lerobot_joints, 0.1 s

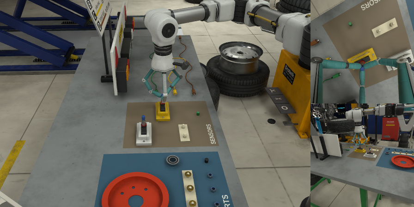R joints 88 80 -84 103 -92 90 171, 461 -408 50, 0 0 -100, 84 54 0, 7, tips 0 -9 167, 8 5 167, -9 5 167. Torso joints 288. Base. Camera 526 481 652, -3 -83 -56, -100 5 -1
{"j1.pos": 88.0, "j2.pos": 79.8, "j3.pos": -83.7, "j4.pos": 103.4, "j5.pos": -91.9, "j6.pos": 89.6, "j7.pos": 171.1, "grip.pos": 4, "thumb_x.pos": 0.0, "thumb_y.pos": -9.4, "thumb_z.pos": 166.7, "index_x.pos": 8.4, "index_y.pos": 5.1, "index_z.pos": 166.6, "middle_x.pos": -8.8, "middle_y.pos": 4.9, "middle_z.pos": 167.3, "t1.pos": 288.5, "forward.pos": 0.0, "left.pos": 0.0, "turn_left.pos": 0.0}

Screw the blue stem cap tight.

{"j1.pos": 88.0, "j2.pos": 79.9, "j3.pos": -83.7, "j4.pos": 103.4, "j5.pos": -91.8, "j6.pos": 89.6, "j7.pos": 171.1, "grip.pos": 0, "thumb_x.pos": 0.0, "thumb_y.pos": -6.6, "thumb_z.pos": 165.0, "index_x.pos": 4.9, "index_y.pos": 3.7, "index_z.pos": 164.8, "middle_x.pos": -4.6, "middle_y.pos": 1.4, "middle_z.pos": 165.1, "t1.pos": 288.5, "forward.pos": 0.0, "left.pos": -0.1, "turn_left.pos": 0.0}
